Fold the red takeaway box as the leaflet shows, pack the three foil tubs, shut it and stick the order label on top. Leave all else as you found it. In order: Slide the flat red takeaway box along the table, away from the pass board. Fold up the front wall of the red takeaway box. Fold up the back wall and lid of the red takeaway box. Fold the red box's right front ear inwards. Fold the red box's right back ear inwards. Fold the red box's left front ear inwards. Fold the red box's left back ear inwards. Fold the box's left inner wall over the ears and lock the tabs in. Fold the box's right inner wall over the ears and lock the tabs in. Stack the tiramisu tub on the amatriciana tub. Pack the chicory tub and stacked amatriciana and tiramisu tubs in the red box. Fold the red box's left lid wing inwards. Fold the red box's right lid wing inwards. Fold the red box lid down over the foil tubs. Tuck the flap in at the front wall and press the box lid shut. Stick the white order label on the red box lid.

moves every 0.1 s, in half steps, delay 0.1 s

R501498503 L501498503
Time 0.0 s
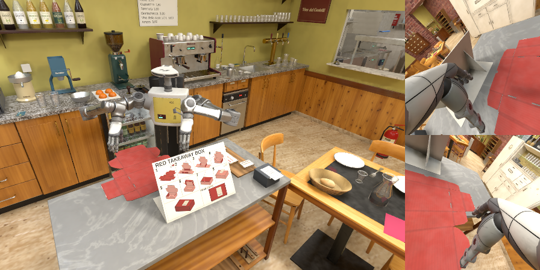C529 R373700561500600500494500400104t509490633i525612635m507613635r489613631e302674627 L477683544500600500506500600104t509510633i525388635m507387635r489387631e553666606

R501496503 L501496503
R499488502e501492498 L501488503e499494497
R499478502e501482498 L499478502e499482497
R501470503e501472498 L499468502e499472497
R501462503e502466496 L501462503e499466497
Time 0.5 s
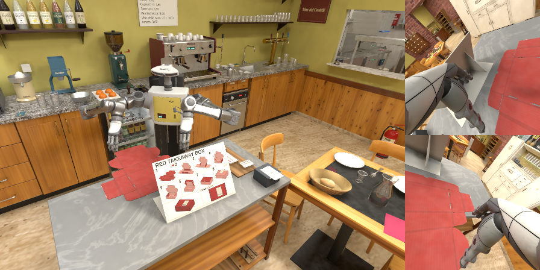C529 R373697561500600500494500400104t509490633i525612635m507613635r489613631e302672627 L477680544500600500506500600104t509510633i525388635m507387635r489387631e553664606

R502452501e502456496 L501452503e499456497
R501444503e502452496 L501444503e497450496
R499440502e502450496 L501440503e496450495
R499444502e502452496 L501446503e496454495
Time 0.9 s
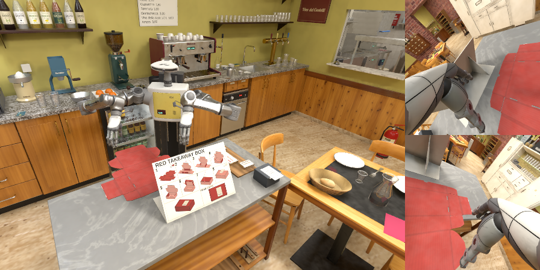C529 R373688561500600500494500400104t509490633i525612635m507613635r489613631e302662627 L477670544500600500506500600104t509510633i525388635m507387635r489387631e553654606

R501452503e502456496 L499452502e497454496
R501452503e502456496 L499452502e499454497
R501452503e502456496 L501452503e499456497
R501452503e501456498 L501452503e499458497
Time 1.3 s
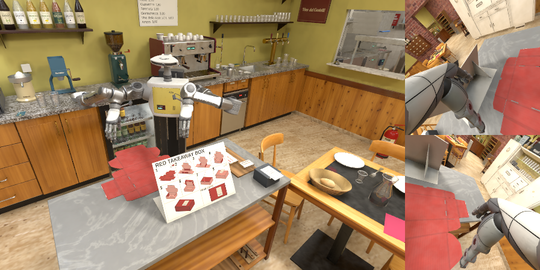C529 R373677561500600500494500400104t509490633i525612635m507613635r489613631e302652627 L477659544500600500506500600104t509510633i525388635m507387635r489387631e553644606

R501454503e501456498 L501454503e499458497
R499452502e501456498 L501454503e499456497
R499454502e502458496 L501454503e497458496
R501454503e502458496 L501454503e499456497
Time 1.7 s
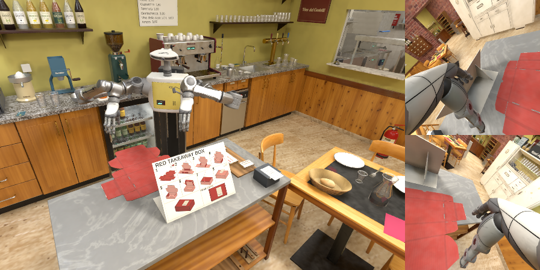C529 R373667561500600500494500400104t509490633i525612635m507613635r489613631e302642627 L477650544500600500506500600104t509510633i525388635m507387635r489387631e553634606

R501452503e502456496 L499452502e496458495
R501452503e502456496 L501452503e497458496
R501452503e502458496 L501452503e499456497
R501454503e502458496 L501454503e499456497
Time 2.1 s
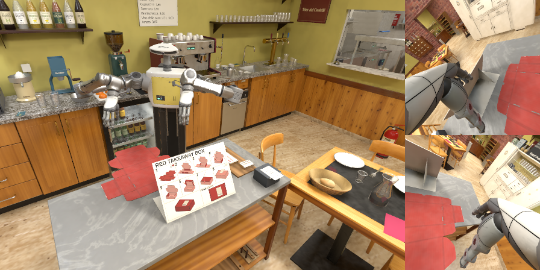C529 R373657561500600500494500400104t509490633i525612635m507613635r489613631e302632627 L477640544500600500506500600104t509510633i525388635m507387635r489387631e553624606

R501454503e502456496 L501454503e497456496
R501452503e502456496 L501452503e497458496
R501452503e502456496 L501452503e497458496
R501458503e501460498 L499458502e499458497
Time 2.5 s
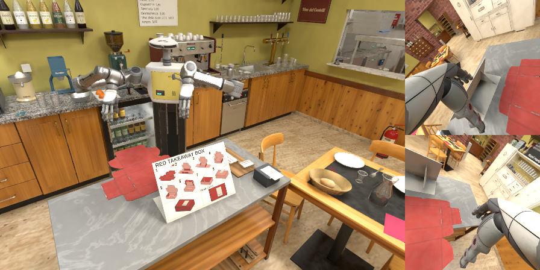C529 R373647561500600500494500400104t509490633i525612635m507613635r489613631e302622627 L477630544500600500506500600104t509510633i525388635m507387635r489387631e553614606

R499466502e500464500 L499466502e501462498
R499476502e501476498 L501476503e499478497
R501486503e502488496 L501486503e499490497
hold
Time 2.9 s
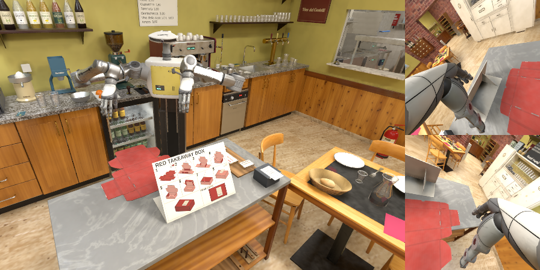C529 R373640561500600500494500400104t509490633i525612635m507613635r489613631e302614628 L477623544500600500506500600104t509510633i525388635m507387635r489387631e553606606

hold
hold
hold
L500496504
B501496502
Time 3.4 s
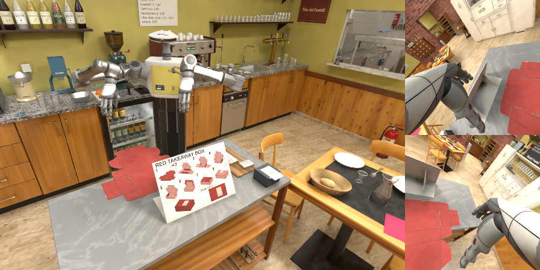C529 R373640561500600500494500400104t509490633i525612635m507613635r489613631e302614627 L477622544500600500506500600104t509510633i525388635m507387635r489387631e553606606

B501492505
R497498501 B502487509
B503483511
B504478514
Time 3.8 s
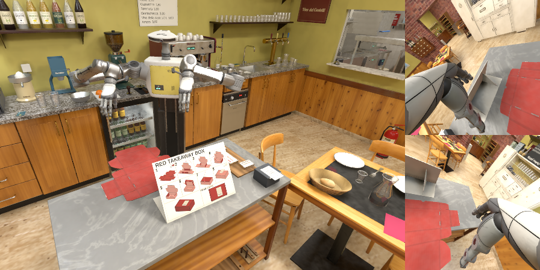C529 R373639560500600500495500400104t509490633i525612635m507613635r489613631e300614625 L476622544500600500505500600104t509510633i525388635m507387635r489387631e551606607

B505474516
B506470519
B507466522
B508461525
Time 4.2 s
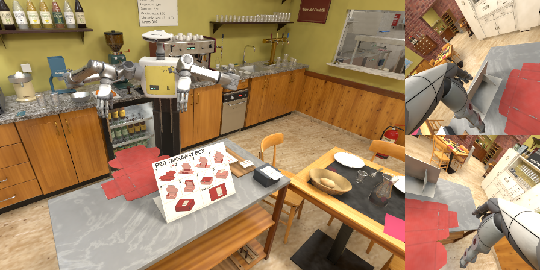C529 R368639555500600500500500400104t509490633i525612635m507613635r489613631e293614617 L473622545500600500500500600104t509510633i525388635m507387635r489387631e545606611

B508457527
B509454530
B510451532
B511448534
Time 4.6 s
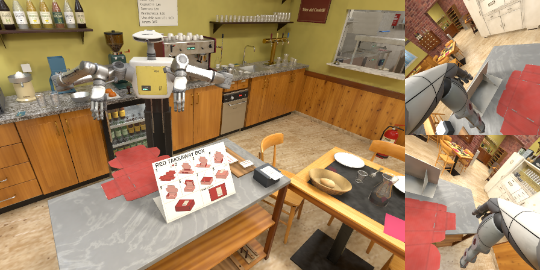C529 R363639548500600500508500400104t509490633i525612635m507613635r489613631e283614604 L468622546500600500492500600104t509510633i525388635m507387635r489387631e534606618

B511444536
B512441538
B513438539
B514436541
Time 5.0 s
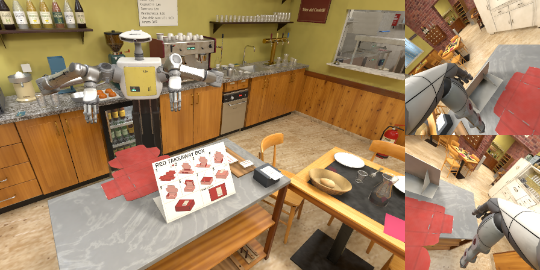C529 R357639537500600500518500402104t509490633i525612635m507613635r489613631e271614584 L461622546500600500481500598104t509510633i525388635m507387635r489387631e520606625

B514434543
B515432544
B515430544
B515429546
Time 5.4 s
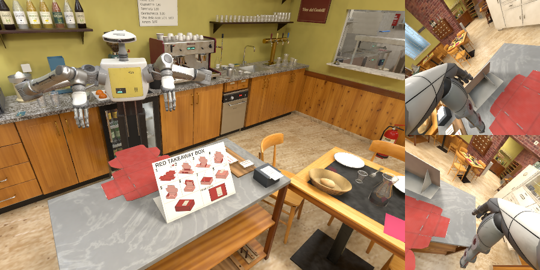C529 R350639523500600500531500405104t509490633i525612635m507613635r489613631e259614559 L453622545500600500469500595104t509510633i525388635m507387635r489387631e501606631

B516428547
B516427548
B516426548
B516425548
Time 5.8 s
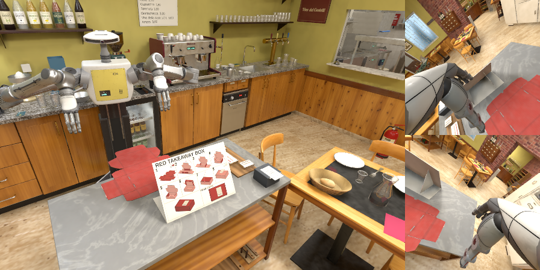C529 R345639507500600500544500410104t509490633i525612635m507613635r489613631e251614530 L444622544500600500456500590104t509510633i525388635m507387635r489387631e480606636

B516425548
B516426548
B516426548
B516426547
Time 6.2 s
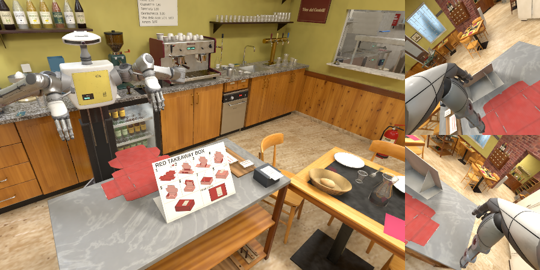C529 R343639490500600500556500417104t509490633i525612635m507613635r489613631e246614500 L435622541500600500444500583104t509510633i525388635m507387635r489387631e457606637

B516427547
B516429546
B515430545
B515432544
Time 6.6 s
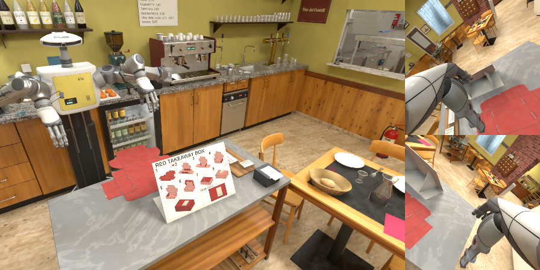C529 R343639474500600500567500426104t509490633i525612635m507613635r489613631e245614469 L427622536500600500433500574104t509510633i525388635m507387635r489387631e435606635

B514434543
B514436541
B513439539
B512442538
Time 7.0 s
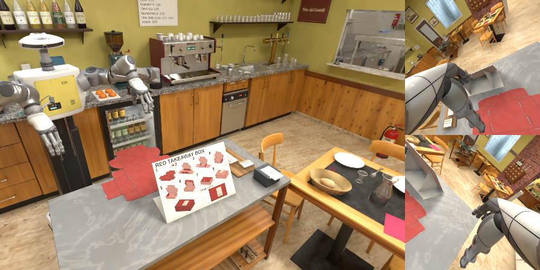C529 R345639459500600500576500435104t509490633i525612635m507613635r489613631e249614442 L420622532500600500424500565104t509510633i525388635m507387635r489387631e416606630

B511444536
B511447534
B510451532
B509454529
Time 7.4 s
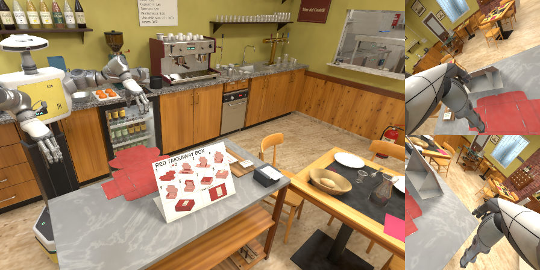C529 R348639446500600500583500444104t509490633i525612635m507613635r489613631e254614419 L415622527500600500417500556104t509510633i525388635m507387635r489387631e400606624

B508458527
B507462524
B507466522
B506470519
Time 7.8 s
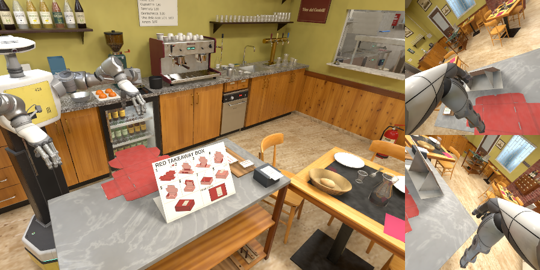C529 R351639437500600500587500451104t509490633i525612635m507613635r489613631e260614402 L411622523500600500413500549104t509510633i525388635m507387635r489387631e388606619

B505475517
B504479514
B503483511
B502487508
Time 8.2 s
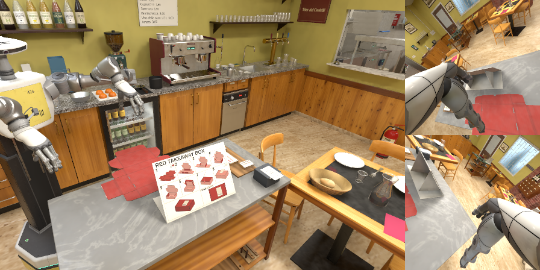C529 R354639431500600500590500455104t509490633i525612635m507613635r489613631e265614392 L409622520500600500410500544104t509510633i525388635m507387635r489387631e382606615

B501492505
hold
hold
hold
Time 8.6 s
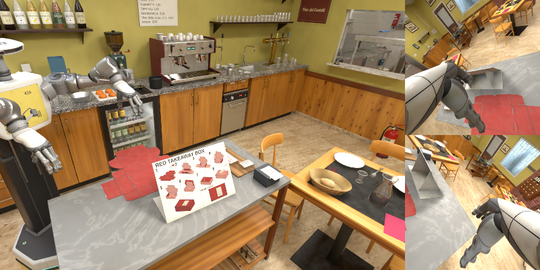C529 R354639429500600500590500457104t509490633i525612635m507613635r489613631e266614389 L408622519500600500410500543104t509510633i525388635m507387635r489387631e379606614

Lm500501500
Li498500500m499513501r500507501
Li495500500m498546486r499535497
Li493500500m499557464r500565471
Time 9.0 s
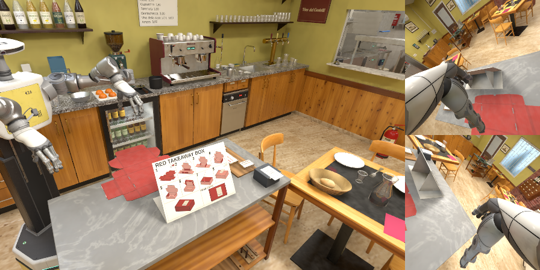C529 R354639430500600500590500457104t509490633i525612635m507613635r489613631e266614389 L409622520500600500410500543104t509510633i524388635m506391636r489388632e379606614

Li494500500m501546452r500557448
Lm501520464r503529447
Lr501506473
Lm501502492r501501492
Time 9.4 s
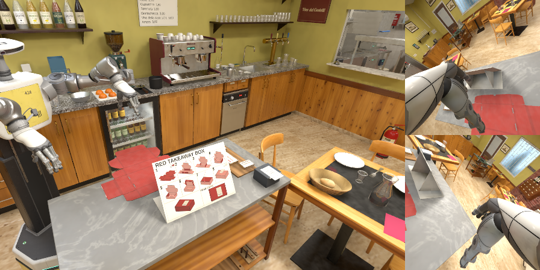C529 R354639430500600500590500457104t509490633i525612635m507613635r489613631e266614389 L409622520500600500410500543074t509510633i517388634m506452589r489456583e379606614

Lm501500495r500500496
hold
Ri499500500m500493500r500499500
Ri496500500m499472494r499479500 Lr500500499
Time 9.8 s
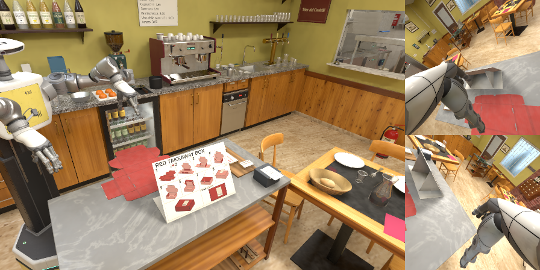C529 R354639430500600500590500457104t509490633i525612635m507613635r489613631e266614389 L409622520500600500410500543074t509510633i517388634m507453581r489456572e379606614

Ri493500500m499446474r499445485
Ri493500499m500445451r500437458
Rm501467458r501457444
Ri498502499m501490477r502485458
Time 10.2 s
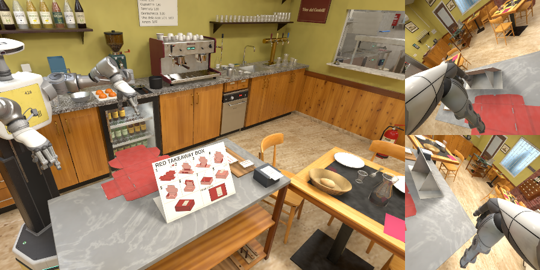C529 R354639430500600500590500457078t509490633i518610635m505558609r488558615e266614389 L409622520500600500410500543074t509510633i517388634m507453581r489456572e379606614

Rm501498492
Rm500499494r501500494
Rr500500498
hold
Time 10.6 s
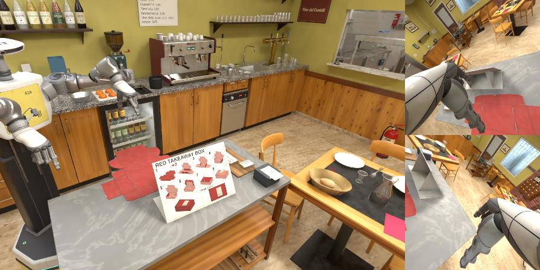C529 R354639430500600500590500457072t509490633i517609635m507547583r490543573e266614389 L409622520500600500410500543074t509510633i517388634m507453581r489456572e379606614

hold
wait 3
R498498504503500499500
R500500509505502498500
R501502516513506497500e504504502
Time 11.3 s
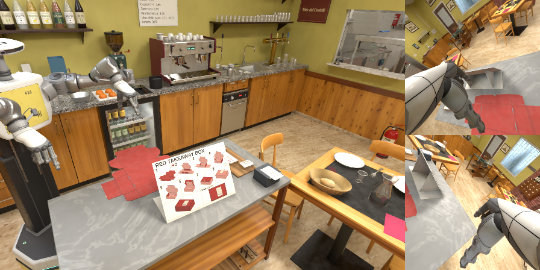C529 R354639430500600501590501457072t509490633i517609635m506547581r489543572e266614389 L409622520500600500410500543074t509510633i517388634m507453581r489456572e379606614

R503504524521508495500e498506499
R506504532529510492500e495512497
R507504539536514491500e497512501
R509500545542518492500e495514497
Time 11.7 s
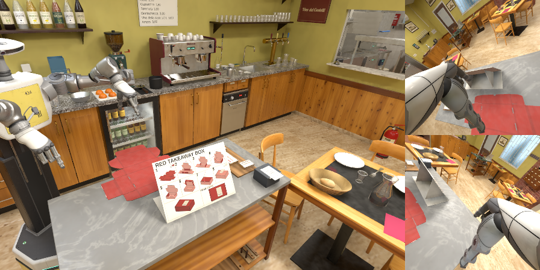C529 R356641437505598518587504451072t509490633i517609635m506547581r489543572e265615389 L409622520500600500410500543074t509510633i517388634m507453581r489456572e379606614

R508498551551520492500e494518499
R510494555559524494500e492522498
R511484557567528496500e488518496
R511480557577534499500e487522498
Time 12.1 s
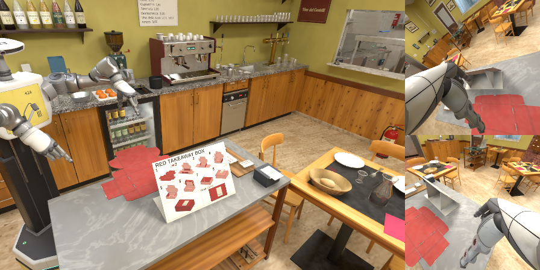C529 R359639449516584552579521442072t509490633i517609635m506547580r489543572e264618388 L409622520500600500410500543074t509510633i517388634m507453580r489456572e379606614

R511470553584538502500e488526501
R514460548590540508500e488528501
R514456539596542513500e487528500
R519448525604546520500e483526498
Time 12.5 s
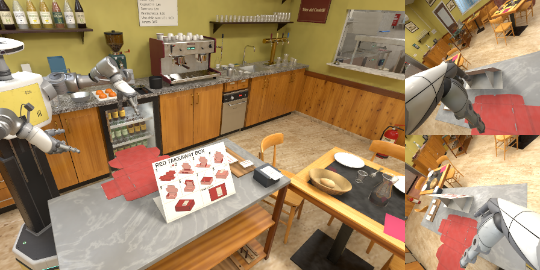C529 R363631461534540585561560448072t509490633i517609635m506547580r489543572e261622388 L409622520500600500410500543074t509510633i517388634m507453580r489456572e379606614

R523444507611548525500e484530501
R525444490616548532500e482530500
R528448472620548537500e481534502
R530454455626548539500e481534502
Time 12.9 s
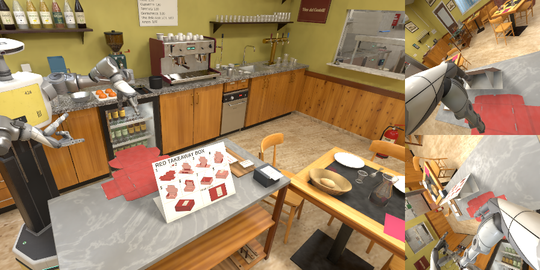C529 R370617461563480575533594497072t509490633i517610635m507547580r489543572e257626388 L409622520500600500410500543074t509510633i517388634m507453580r489456572e379606614

R531462444632546540500e482540504
R534472443640542538500e491550509
R535480457639534526500e507562517
R531492482627528515500
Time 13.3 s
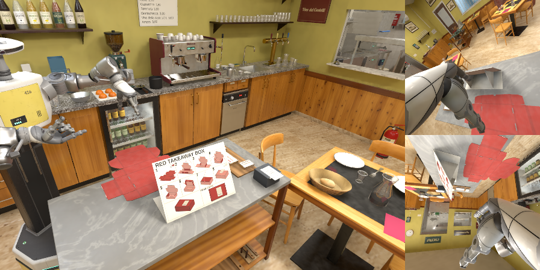C529 R379609447589456513520563575072t509490633i517610635m507547580r489543572e253633388 L409622520500600500410500543074t509510633i517388634m507453580r489456572e379606614

R530506499611526507500
R523520507602526507500e543584542
R516536504597528509500e542578546
R510554503592528513500e540576550
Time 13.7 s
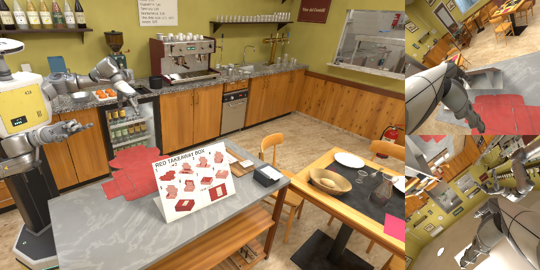C529 R385612443589473464535493593072t509490633i516610635m507547580r489543572e259647394 L409622520500600500410500543074t509510633i517388634m507453580r489456572e379606614

R504574502589530519500e536574552
R497592501587530524500e530566551
R492608498588530529500e523558548
R484622496590532530500e515550541
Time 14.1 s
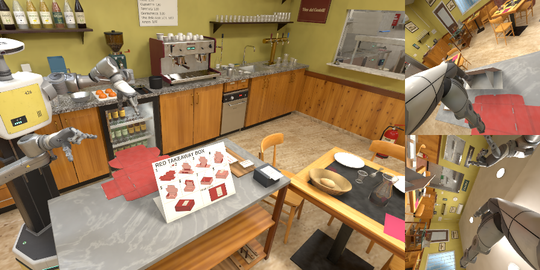C529 R386631441579518442557446562072t509490633i517610635m507547580r489543572e266662404 L409622520500600500410500543074t509510633i517388634m507453580r489456572e379606614

R474632494589536532500e509542536
R464632495586540530500e504536531
R457626501579542529500e503532529
R452616507569544528500e502528526
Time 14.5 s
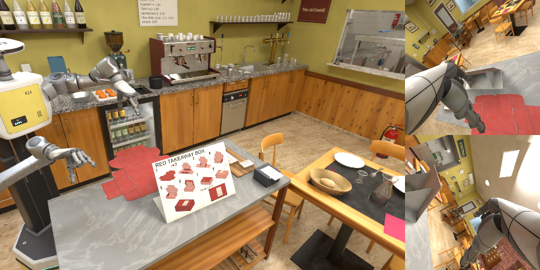C529 R379662441556569453579439504072t509490633i517610635m507547580r489543572e267671411 L409622520500600500410500543074t509510633i517388634m507453580r489456572e379606614

R447602511558542527500e503524524
R448588514548540525500e503520521
R451574513538536522500e502518519
R455560513529532517500e503516517
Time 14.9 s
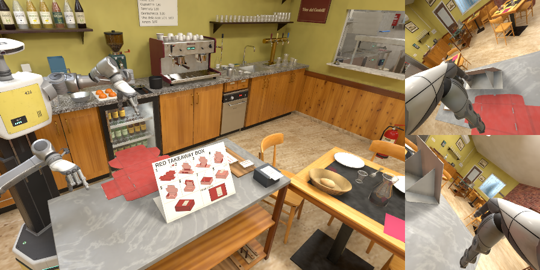C529 R368684444530592474582461458072t509490633i516610635m507547580r489543572e266677416 L409622520500600500410500543074t509510633i517388634m507453580r489456572e379606614

R461546511524526515500e503512513
R469534509516520513500e503508511
R477522506511514510500e504504509
R486512506506508505500e504502506
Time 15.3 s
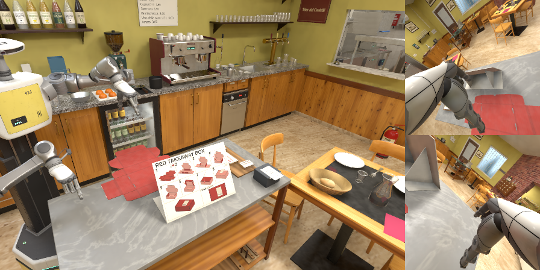C529 R360694446518597485575477439072t509490633i517610635m507547580r489543572e265680418 L409622520500600500410500543074t509510633i517388634m507453580r489456572e379606614

R494504504
hold
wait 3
R496498500
R496496500
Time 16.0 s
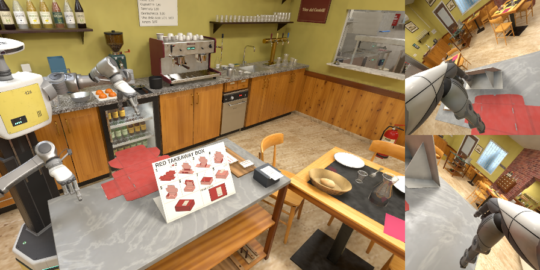C529 R359695447516598487574479437072t509490633i517610635m507547580r489543572e265680419 L409622520500600500410500543074t509510633i517388634m507453580r489456572e379606614

hold
hold
hold
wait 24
R507508535500502500500 L509536522499504497500
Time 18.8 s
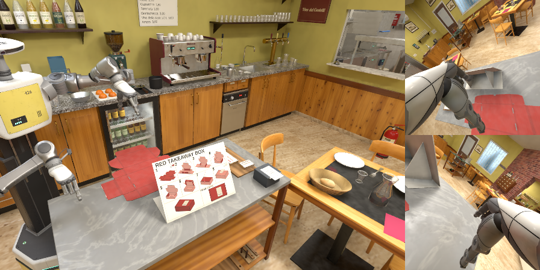C529 R359695447516598487574479437072t509490633i517610635m507547580r489543572e265680419 L409622520500600500410500543074t509510633i517388634m507453580r489456572e379606614

R517516572 L520574544497506496500
R525518591e556518558 L526592558496506495500
R525518591e554514557 L528590559496508495500
R523520588e550514561 L526588554496508494500
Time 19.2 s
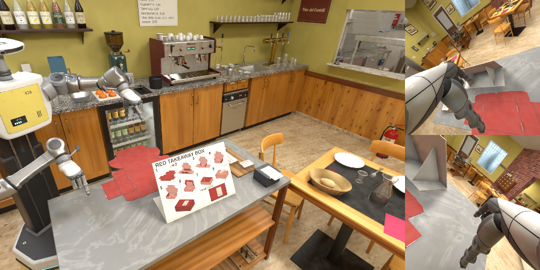C529 R363698461516598486574479436072t509490633i516610635m507547580r489543572e273684427 L414637529502600498412503547074t509510633i517388634m507453580r489456572e376613624

R522520585e545512566 L524588550496508494500
R521520582e542508567 L522588549498508495500
R521520582e541508566 L523588552497506496500
R522520585e540506567 L525588553496506495500
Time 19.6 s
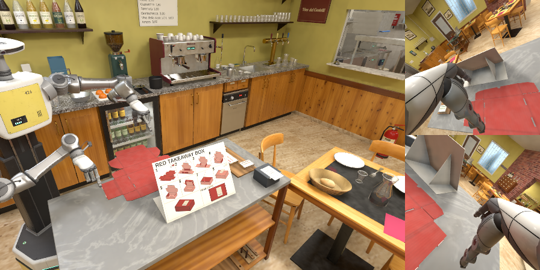C529 R369703479516598486574479436072t509490633i516610635m507547580r489543572e282686441 L420657540506600496415507552074t509510633i517388634m507453580r489456572e368622638

R523518586e539502569 L526588551496508494500
R522518585e535500572 L526588551496508494500
R520520584e532498573 L524588550496508494500
R521520582e531494572 L523588552496506494500
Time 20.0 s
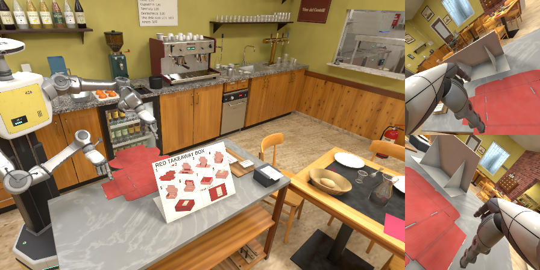C529 R374708498515598486574479436072t509490633i516610635m507547580r489543572e291687456 L426676551509599493418511556074t509510633i517388634m507453580r489456572e360629647

R523518583e533488571 L526588551496506495500
R522518585501502498500e546472559 L526588551496508495500
R522518585e559454548 L526588551496508494500
R521520582502500501500e563444543 L525588553496506494500
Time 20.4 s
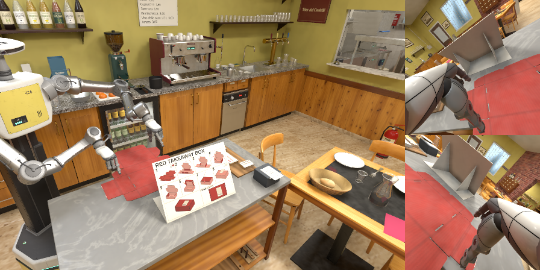C529 R380712517516598485573479435072t509490633i516610635m507547580r489543572e298684470 L433696562512599489422516561074t509510633i517388634m507453580r489456572e354636652

R520522580e559442548 L524586550498506495500
R517526572e547446553 L522584545498506495500
R514532561e534454551 L518582539498506495500
R510542539e526464538 L510578525
